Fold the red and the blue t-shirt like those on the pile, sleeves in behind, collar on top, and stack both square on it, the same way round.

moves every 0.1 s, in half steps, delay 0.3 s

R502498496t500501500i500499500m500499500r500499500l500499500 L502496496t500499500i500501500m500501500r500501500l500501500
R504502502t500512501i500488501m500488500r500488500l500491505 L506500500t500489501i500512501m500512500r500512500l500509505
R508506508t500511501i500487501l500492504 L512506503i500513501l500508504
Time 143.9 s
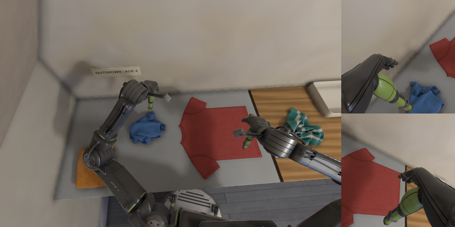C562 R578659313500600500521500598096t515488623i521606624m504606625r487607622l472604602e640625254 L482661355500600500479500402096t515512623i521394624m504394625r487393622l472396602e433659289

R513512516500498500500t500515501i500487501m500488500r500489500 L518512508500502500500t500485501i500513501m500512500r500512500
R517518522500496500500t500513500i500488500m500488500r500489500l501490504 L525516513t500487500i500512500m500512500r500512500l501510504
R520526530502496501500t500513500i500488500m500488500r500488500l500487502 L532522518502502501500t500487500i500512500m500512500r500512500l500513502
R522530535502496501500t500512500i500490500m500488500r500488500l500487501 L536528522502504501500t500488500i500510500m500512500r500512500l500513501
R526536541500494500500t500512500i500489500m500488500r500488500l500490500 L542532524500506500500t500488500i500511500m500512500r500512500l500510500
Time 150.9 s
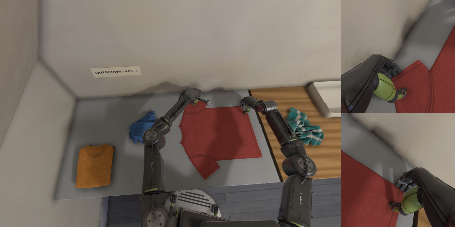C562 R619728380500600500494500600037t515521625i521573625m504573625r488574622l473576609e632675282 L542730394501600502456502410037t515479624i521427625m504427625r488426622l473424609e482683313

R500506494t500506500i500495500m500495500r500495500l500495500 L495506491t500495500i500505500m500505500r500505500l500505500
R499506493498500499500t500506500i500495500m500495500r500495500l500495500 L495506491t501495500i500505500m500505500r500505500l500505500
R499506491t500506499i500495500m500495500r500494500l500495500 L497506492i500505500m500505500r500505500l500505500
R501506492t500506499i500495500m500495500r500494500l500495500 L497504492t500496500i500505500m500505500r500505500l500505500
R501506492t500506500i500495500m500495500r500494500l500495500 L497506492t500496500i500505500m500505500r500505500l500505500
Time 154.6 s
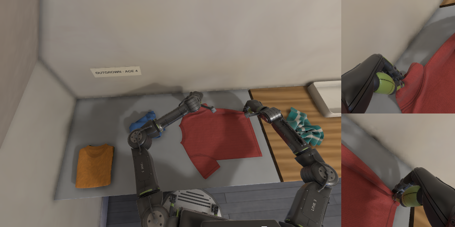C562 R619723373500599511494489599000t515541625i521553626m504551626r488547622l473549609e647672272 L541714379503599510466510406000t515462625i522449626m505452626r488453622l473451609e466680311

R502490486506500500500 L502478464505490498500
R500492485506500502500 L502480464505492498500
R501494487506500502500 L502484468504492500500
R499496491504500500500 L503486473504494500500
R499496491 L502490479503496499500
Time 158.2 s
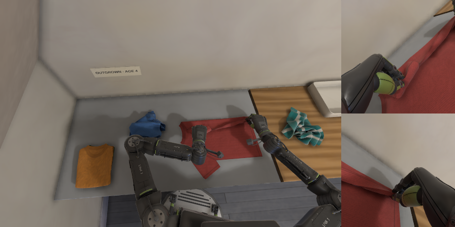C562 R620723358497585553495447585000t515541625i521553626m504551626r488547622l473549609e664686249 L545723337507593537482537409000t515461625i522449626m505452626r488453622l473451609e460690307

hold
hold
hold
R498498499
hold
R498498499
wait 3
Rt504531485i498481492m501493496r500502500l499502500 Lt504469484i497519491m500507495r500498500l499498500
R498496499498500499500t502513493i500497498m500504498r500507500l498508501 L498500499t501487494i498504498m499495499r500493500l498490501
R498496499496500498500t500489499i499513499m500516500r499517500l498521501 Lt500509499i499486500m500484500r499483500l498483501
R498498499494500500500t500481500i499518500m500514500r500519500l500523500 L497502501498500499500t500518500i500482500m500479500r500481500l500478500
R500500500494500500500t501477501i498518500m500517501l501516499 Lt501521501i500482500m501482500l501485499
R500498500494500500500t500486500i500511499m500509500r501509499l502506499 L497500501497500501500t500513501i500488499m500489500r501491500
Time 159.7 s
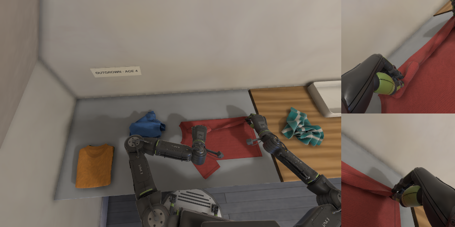C562 R620723358497585552494448585000t515542624i523554626m504554625r487551622l471554610e664686249 L545723337507593536481537409000t514460624i521447626m504449625r488449622l471446610e460690307

R498498499494500500500t500496500i500503499m500505500r500506500l501502499 L499500502496500500500t500504500i500496499m500496500r500494500l501496499
R498498499494500500500 L499500502
R498498499494500500500 L498502499497500501500t500499500
R500498500494500500500t500501500r500501500 L498502499497500501500
R500496500494500500500 L499500502497500501500
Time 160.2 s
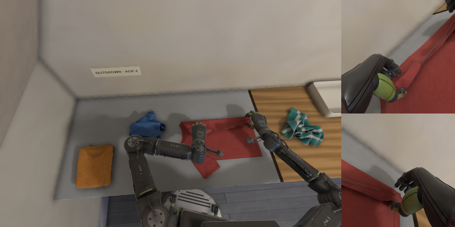C562 R620724358497588548494452588036t515521624i521572625m504572625r488569621l472573609e664683250 L544724337507594534482535408036t515479624i521428625m504428625r488431622l472427609e460690307

R498498499494500500500 L499500502497500501500
R498498499494500498500 L500500500498500499500
L498500499498500499500
L498498499
hold
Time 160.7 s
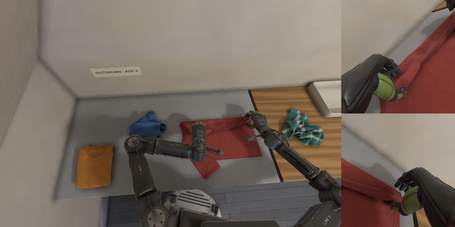C562 R620724358497591542494458590035t515522624i521572625m504572625r487572622l472574609e663680252 L544725338506595532481532407035t515478624i521428625m504428625r487428622l473426609e460690307

hold
hold
R497498501496500500500 L499498502498500499500
R497496503494500500500 L500496504496500500500
R498494506492500499500 L501496509493500501500
R498494506489500500500 L502496510490500502500
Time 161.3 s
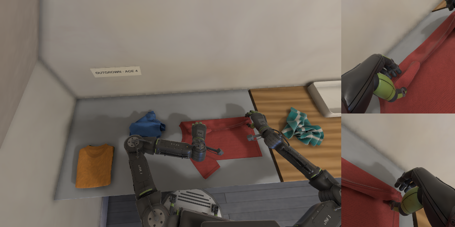C562 R620724358498591541494459591035t515522624i521572625m504572625r487572622l472574609e663680253 L544725338506595531481531407035t515478624i521428625m504428625r487428622l473426609e460690307

R498496506486500498500 L502494512488500502500e507484505
R495496507484500498500 L502494512486500503500
R495494507483502499500 L501496513486500503500
R495496507481502499500 L504496512484500502500
R497494507477500497500 L504494512481502503500
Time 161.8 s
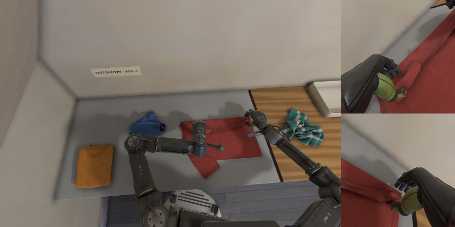C562 R620724360498595532494468595035t515522624i521572625m504572625r487572622l472574609e661676256 L545725340505597523481524405035t515478624i521428625m504428625r487428622l473426609e461688308

R497494507473500497500 L504494512479502504500
R498496506472500499500 L502496512476500505500
R496496505470500498500e463482537 L503498508474500504500
R498500504471500497500 L503500503474500504500
R497502501471500497500 L500506500476500505500
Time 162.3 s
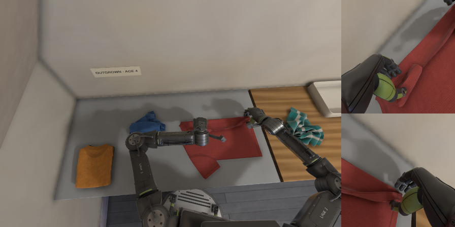C562 R619724361499599512494488599035t515522624i521572625m504572625r487572622l472574609e655670264 L546724343501600507480507402035t515478624i521428625m504428625r487428622l473426609e463685309

R499506497473500497500 L500510496479500504500
R499506493477500499500 L499512491483500504500
R500504485486500498500 L499508482490502502500
R499500476 L497502471
R502496468 L496496464500502500500e488496497
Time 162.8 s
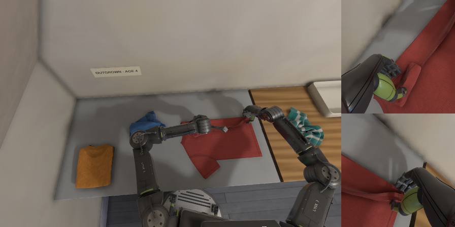C562 R618725361501599485494515599035t515522624i521572625m504572625r487572622l472574609e645668273 L546726344497599484481484403035t515478624i521428625m504428625r487428622l473426609e468684311

R503496467 L495496459500504500500
R503498467 L494496458
R501500466 L494498456500502500500
R500498470 L495496459500504500500
R501498472e516492483 L496496462500504500500
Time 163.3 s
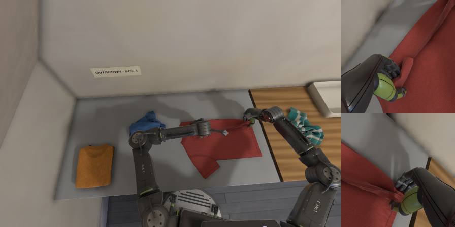C562 R619725355501598479494521598035t515522624i521572625m504572625r487572622l472574609e647667271 L545727336495598480479479405035t515478624i521428625m504428625r487428622l473426609e467684310

R503496473 L496496462500504500500
R501494472 L495496461500504500500
R501494472 L495494461
R501494472 L496494464500504500500
R502494470 L497494466500504500500
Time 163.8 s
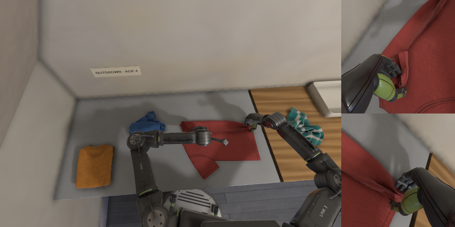C562 R619726348501598479494521598035t515522624i521572625m504572625r487572622l472574609e653665265 L545726327495598480476479405035t515478624i521428625m504428625r487428622l473426609e464685310

R502492470 L496494468500504500500
R502490470502500501500 L497490471500504500500
R502488470504500502500 L497488475502504501500e499492502
R500486470504500502500 L497484477503506499500e497484501
R500484470 L497482477e497488501
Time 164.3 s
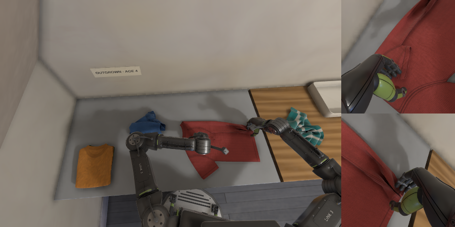C562 R620724340501598479494521598035t515522624i521572625m504572625r487572622l472574609e658665260 L543725316494598480472480406035t515478624i521428625m504428625r487428622l473426609e463685309

R502482470503500499500 L498482478500504500500
R501480472504500500500 L499480482502504501500
R500480474 L498480484503504499500
R502482475502500501500 L497480486501504498500
R500482478502500501500 L498482488500504500500
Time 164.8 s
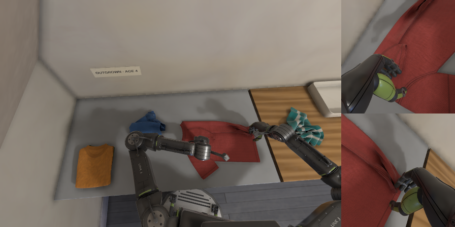C562 R620721333501598482494518598035t515522624i521572625m504572625r487572622l472574609e662663253 L543722311494598482469481407035t515478624i521428625m504428625r487428622l473426609e463683310

R500484480 L499484491
R499486482502500501500 L499486491500502500500
R500488485e506490485 L499486493501502498500
R500488489 L500488496
R499490491501500498500 L499492497
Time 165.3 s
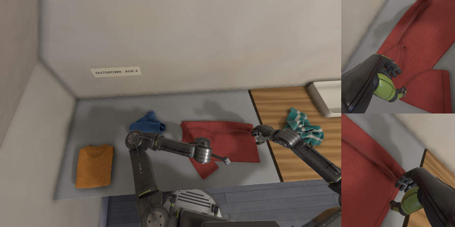C562 R620717326500599485494515599035t515522624i521572625m504572625r487572622l472574609e665663247 L543717307494598483466482408035t515478624i521428625m504428625r487428622l473426609e464681310

L499496497
hold
hold
hold
hold
